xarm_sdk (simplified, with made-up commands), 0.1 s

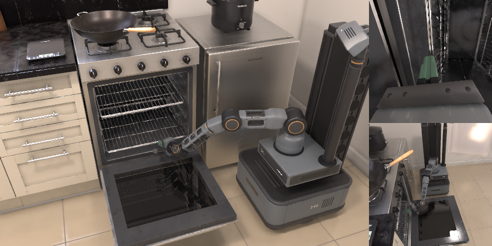R 660 -377 310, 33 -90 -28, 10 -26 96, 0. Camera 1046 1204 1584, -26 -78 -57, -95 32 -1
arm.set_servo_cartesian([659.6, -376.9, 309.5, 106.3, 0.2, 19.9])
arm.set_gripper_position(0)

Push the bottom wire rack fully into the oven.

arm.set_servo_cartesian([659.7, -390.6, 309.5, 106.3, 0.1, 19.8])
